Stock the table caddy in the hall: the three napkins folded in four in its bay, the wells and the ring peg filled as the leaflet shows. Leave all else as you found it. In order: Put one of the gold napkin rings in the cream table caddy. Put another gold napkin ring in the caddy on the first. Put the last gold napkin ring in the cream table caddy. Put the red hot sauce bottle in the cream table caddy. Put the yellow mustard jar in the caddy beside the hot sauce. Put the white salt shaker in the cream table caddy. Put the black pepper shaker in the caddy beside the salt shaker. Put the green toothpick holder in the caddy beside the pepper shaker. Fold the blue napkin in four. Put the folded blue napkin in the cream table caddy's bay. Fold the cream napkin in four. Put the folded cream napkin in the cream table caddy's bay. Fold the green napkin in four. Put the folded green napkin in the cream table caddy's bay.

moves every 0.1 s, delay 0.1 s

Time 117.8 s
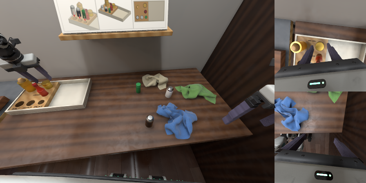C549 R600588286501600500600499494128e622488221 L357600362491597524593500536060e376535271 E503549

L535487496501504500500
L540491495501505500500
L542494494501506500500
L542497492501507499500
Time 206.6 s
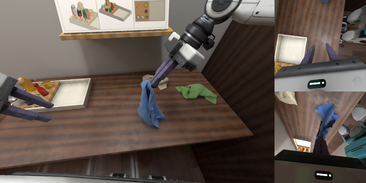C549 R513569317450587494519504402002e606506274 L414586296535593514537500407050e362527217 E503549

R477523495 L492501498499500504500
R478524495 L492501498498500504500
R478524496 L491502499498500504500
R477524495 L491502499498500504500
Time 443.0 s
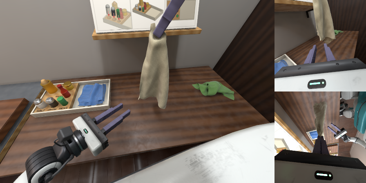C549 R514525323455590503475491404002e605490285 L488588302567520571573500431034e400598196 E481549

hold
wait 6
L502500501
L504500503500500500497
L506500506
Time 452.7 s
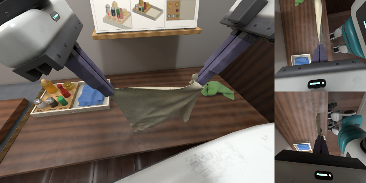C549 R542546297467594492493489401002e626517275 L482546288534594510515505401001e399525266 E481549

hold
hold
hold
hold
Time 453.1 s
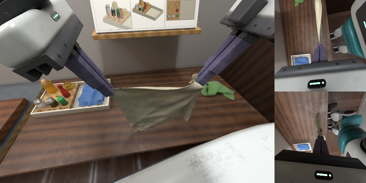C549 R542546297467594492493489401002e626517275 L482546288534594510515505401001e399525266 E481549

hold
hold
hold
hold
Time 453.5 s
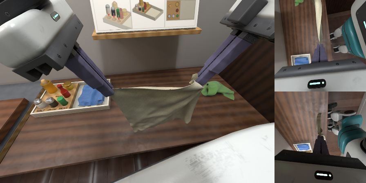C549 R542546297467594492493489401002e626517275 L482546288534594510515505401001e399525266 E481549

hold
hold
hold
hold
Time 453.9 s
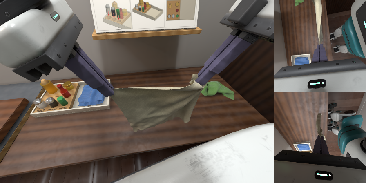C549 R542546297467594492493489401002e626517275 L482546288534594510515505401001e399525266 E481549

hold
hold
hold
hold
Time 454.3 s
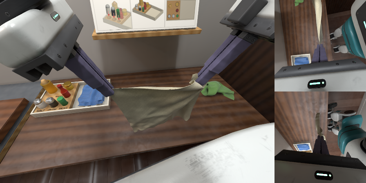C549 R542546297467594492493489401002e626517275 L482546288534594510515505401001e399525266 E481549

hold
R500501499 L499498499
R499503499 L498496499e498492497
R498507500 L497493498500500501500e496487495
R498509500 L497491497e497486495
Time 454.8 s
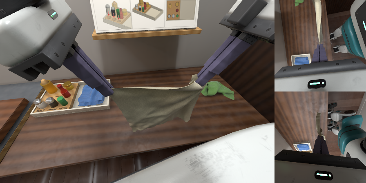C549 R542547297467594492493489401002e626517275 L482546288534594510515505401001e399524266 E481549

R498510499 L496490498e496487494
R498509499 L496490497e495487493
R498507500 L497492498e496489494
R499505500 L498495499e497491495
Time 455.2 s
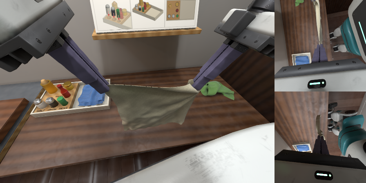C549 R541551297467594492493489401002e626519275 L480541287533594510515505401001e397518263 E481549

Le498495497
hold
hold
hold
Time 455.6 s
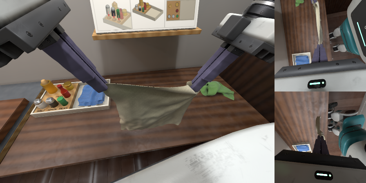C549 R541553297466594492493489401002e627519275 L480540287533594510515505401001e396516262 E481549

hold
hold
hold
hold
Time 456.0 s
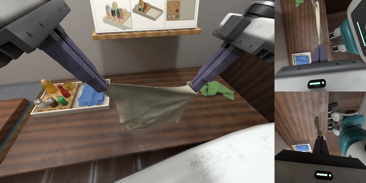C549 R541553297466594492493489401002e627519275 L480540287533594510515505401001e396516262 E481549

hold
hold
hold
hold
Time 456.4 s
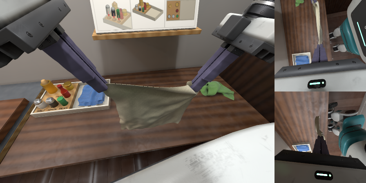C549 R541553297466594492493489401002e627519275 L480540287533594510515505401001e396516262 E481549

hold
hold
hold
R502502498 L501502498
R504505496499499500500 L502505496
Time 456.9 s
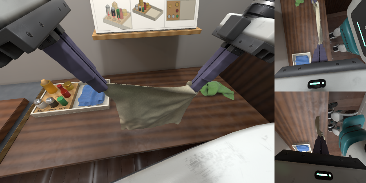C549 R541553297466594492493489401002e627519275 L480541287533594510515505401001e396516262 E481549

R506508494499498500500 L505509494
R508511492499498499500 L507513493499501500500
R508513493499498499500 L507516494
R506514496 L505517497500500500500
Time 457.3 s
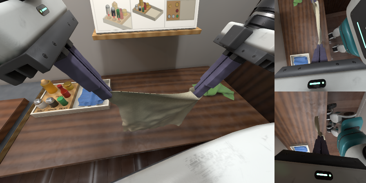C549 R544557294467594490496488401002e628524273 L482545284533594509514505401001e396517262 E481549

R504516501500500500500 L502518503501500500500
R501517506501501500500 L500518507
R499517510501502500500 L498518510501500500500
R499517511501502499500 L498518512
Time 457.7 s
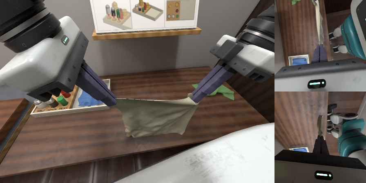C549 R545564295466594490495488401002e630529271 L483553286533594510514506401001e395522263 E481549

R499516512502502500500 L498517514502500500500
R498515514502502500500 L497516515
R498514514501502500500 L497516515502500501500
R498514515502502500500 L497515516502500501500
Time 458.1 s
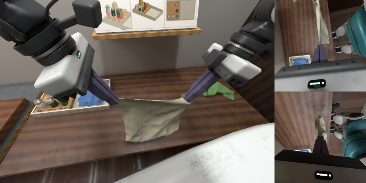C549 R544571301467594493492490401002e630530271 L482561292533594512514508401001e394527263 E481549

R498514515 L497515516502500500500
R498513515502501500500 L497515516502500500500
R498513515502502500500 L497515516502500500500
R498514514502502500500 L498515516502500501500
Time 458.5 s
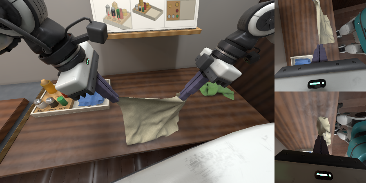C549 R543577307466594496490492401002e629530273 L481568299532593514514510402001e394531263 E481549

R498514514502502501500 L497515516502500501500
R498514515 L497515516502500500500
R498514515502501500500 L497515516502500500500
R498514515502502500500 L497515516503500500500
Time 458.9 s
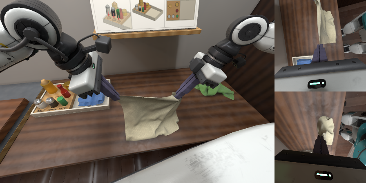C549 R542584314465594498488494401002e628529274 L480575306532593517514513402001e395535264 E481549

R498513514502502500500 L498515516
R498513514502501500500 L497515516502500501500
R498514515502501500500 L497515516502500501500
R498514514502502500500e498503506 L498515516503500500500
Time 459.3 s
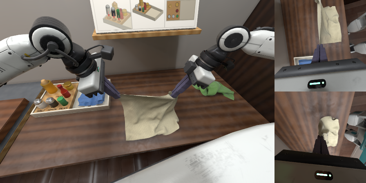C549 R541590320465594501486496401002e627527277 L479582313531593519513516402001e395539264 E481549

R498512514503502500500 L498515516503500500500
R498512514 L497515516503500501500
R498512514502501500500 L497515516503500501500
R498513514502502500500 L497515516503499500500
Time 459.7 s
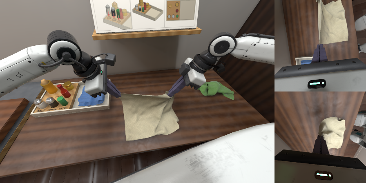C549 R540596327465594505484500401002e625527281 L478589321531592523513520403001e397543264 E481549

R499513514502502500500 L498515516503499500500
R499512514502501500500 L497515516503500501500
R498512514503501500500 L497515517504500501500
R498512514503502500500 L498515516504500500500
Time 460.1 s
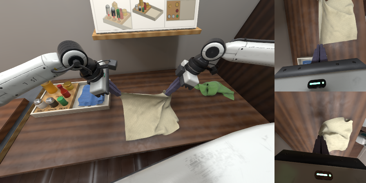C549 R539601333466594508482502402002e623527283 L477595328530591527514524404001e397546265 E481549

R498512514 L498515516503500500500
R498512515502501500500 L497515516503500500500
R498513514502501499500 L497515516503500501500
R498512513502502499500 L497515516503500501500
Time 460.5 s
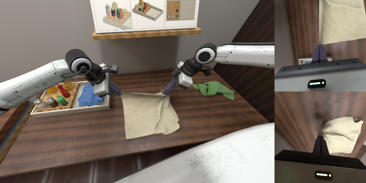C549 R538607339466593512480505402002e620527287 L476602335530590531514528405001e399549265 E481549

R498512514503502500500 L497515516503500501500
R498512513 L497515516503500501500
R499511513502501500500 L498515516503499501500
R499511512502502499500 L498515516503499501500
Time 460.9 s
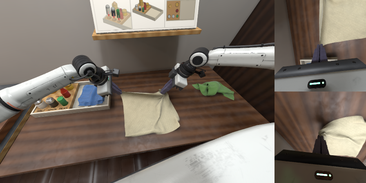C549 R537612345467593515479508403002e617527291 L475609342529589534513532406001e402552266 E481549

R498511511502502499500 L498515516503500501500
R498510511502502499500 L497515516502499501500
R499509511502502499500 L497515515502499502500
R499509510502501499500 L498513513
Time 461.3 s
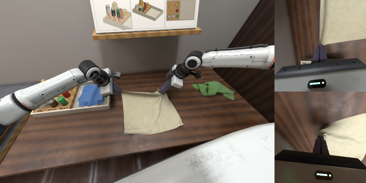C549 R537617350468593518476511404002e614527295 L474616349527589537513535407001e405555268 E481549

R499507508 L498509509502500501500
R499504505501501500500 L498506506
L499503503
L500501501
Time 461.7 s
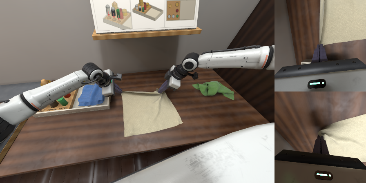C549 R536620353469593520475513404002e612528297 L473620353526588539513537408001e408557269 E481549

hold
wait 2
R502501503500500500510 L499500503500500500510
R504502507500500500518 L499501506500500500518
R504503508 L499502507
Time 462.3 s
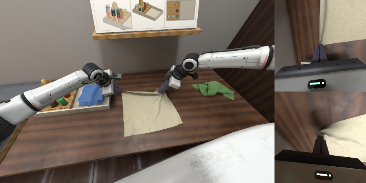C549 R537620354469593520475513404002e612528297 L473620354526588539513537408001e409557269 E481549

R503502507 L499502506
hold
R500500501 L500500501
hold
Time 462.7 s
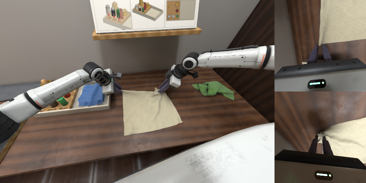C549 R538621356469593520475513404020e611528298 L473621356526588539513537408019e410557270 E481549

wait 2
R501500502 L500500501
R502500504501500500500 L500500502
R504501506502499500500 L500499504501499501500
R506501509503499500500 L500499505
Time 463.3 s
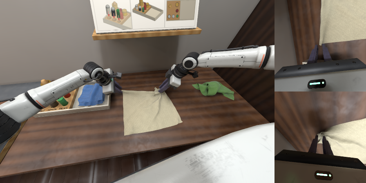C549 R538621357469593521475514404020e611529298 L473621357526588540513537408019e411557270 E481549

R506500511503499500500 L499500505501500500500
R506500512503499500500 L499500506501500500500
R507500512503499500500 L499500506501500500500
R507500511503499500505 L499499506502500500506
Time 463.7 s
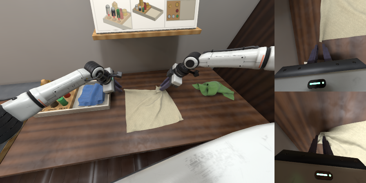C549 R541621362469592525477518404020e612529297 L473620359525588541514539409019e412557271 E481549

R507497511504499500500 L498497506
R507494510505498500511 L498494505501500501512
R507488508505497500500 L499488503502500501500
R506483504505496499504 L499483500502499501504
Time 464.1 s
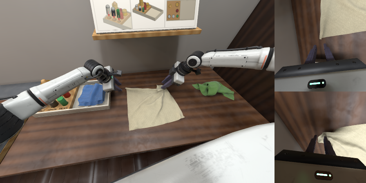C549 R544619367468590530479524405031e613530296 L472618362524587543513541410031e413556271 E481549

R505481497504495498500 L499482494500499501500
R505482489502493496505 L502484485497500501505
R505486480499492494500 L506487475494499502500
R505490472497491493504 L508490468491498503504
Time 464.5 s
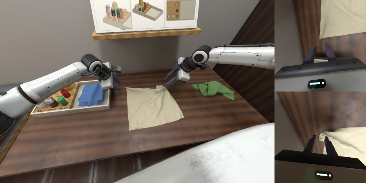C549 R547611364469590531489529405040e617529292 L472611357522588542513540409040e410552271 E481549

R505492469495491493500 L509492464489499503500
R505493469494491493500 L509492463489499503500
R504493470495491493500e503495495 L509493465490499503500
R504494473495492493500 L508494468490499503500
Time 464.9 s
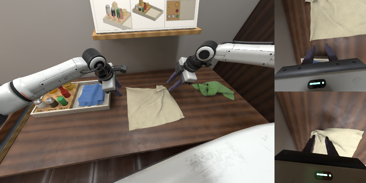C549 R549607349476595520507522403044e621527287 L477607340517595527514525404044e409547272 E481549

R503495480496494495500 L506496476492499502500
R502498488497496497500 L504497485495499501500
R501499494 L502499493
hold
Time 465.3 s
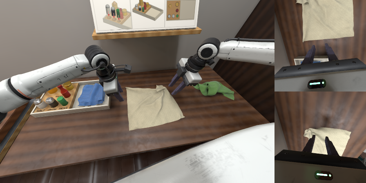C549 R550605343480597515514518403044e621527286 L478605332514597520515518403044e410546272 E481549

L500500500
hold
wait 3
R501502500 L502502499499500500500
R501505500499499499500 L505505499498500500500
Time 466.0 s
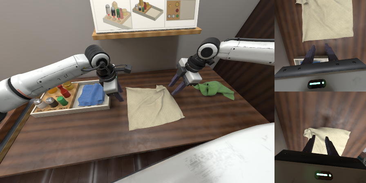C549 R550605343480597514514517403044e621527286 L478605332514597520515517403044e410546272 E481549

R501509501497497499500 L508509498497500500500
R502511501496497498500 L511512497495500500500
R503513501496497498500 L513514496494500500500
R503515501495496498500 L514515496494500500500
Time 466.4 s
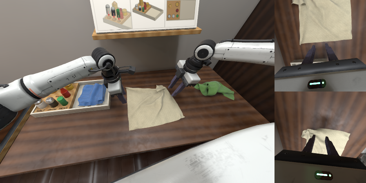C549 R551609343482598509518512402044e619527289 L483609331514598513515511402044e414547274 E481549

R502516502495496498500 L512516496495500500500
R501517501496496498500 L510517497495500500500
R501516501497496498500 L508517498496500500500
R501515501498497498500 L507515499497500500500
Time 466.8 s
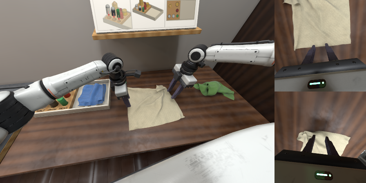C549 R552617343485599501525505403044e615527294 L488617329514599505515503401044e421550276 E481549

R501512501498498499500 L505511499498500500500
R501508501499498500500 L502508499498500501500
hold
L501501500500500500500
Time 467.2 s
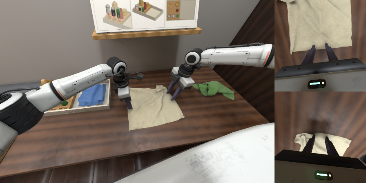C549 R552621344486599498528502404044e613528296 L489621329513599501515499401044e425552277 E481549

L500500500
hold
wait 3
R500501500 L500501500
R499502500 L500503500
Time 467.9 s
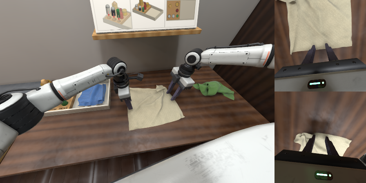C549 R552621344486599498528502404044e613528296 L489621329514599502515500401044e425553277 E481549

R499504500 L501504500
R500504500 L501505500
R500504499 L501505500
R499504499 L501504500
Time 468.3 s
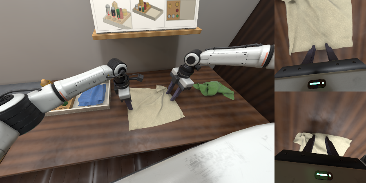C549 R552623344486599498528502404044e612529297 L490623329514599502515500401044e426553276 E481549

R499504500500500499496 L501505500500500500495
R500504500 L500506500
R500505500
L500505500
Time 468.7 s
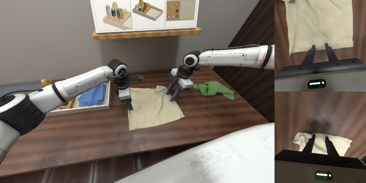C549 R552623344487599498528502404044e612529298 L490623329513599502515500401044e426553277 E481549

R500504501500500501500
hold
R500504501501500501494 L500505501500500500494
L500504501
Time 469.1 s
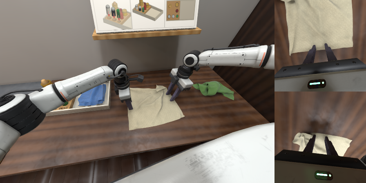C549 R552623344487599498528501404041e612529298 L490623329513599502515500401040e426553277 E481549

R500504501500500500500
hold
R500504501501500500493 L500505500500500500494
L500504500
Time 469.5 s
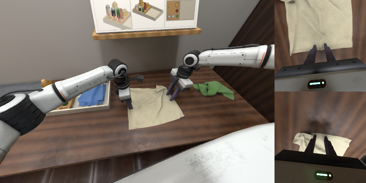C549 R552623344487599498528501404028e612529298 L490623329513599502515500401028e426553277 E481549

hold
R500503501
R500503501500500501494 L500505500500500500494
hold
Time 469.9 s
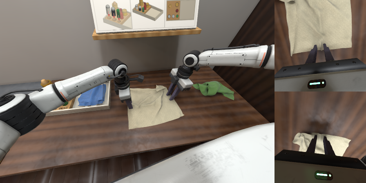C549 R551623344486599498528502404022e612529298 L490623329513599502515500401022e426553277 E481549

R500504500
hold
R500504501500500500495 L500505501499500500494
hold
R501504501500500500497
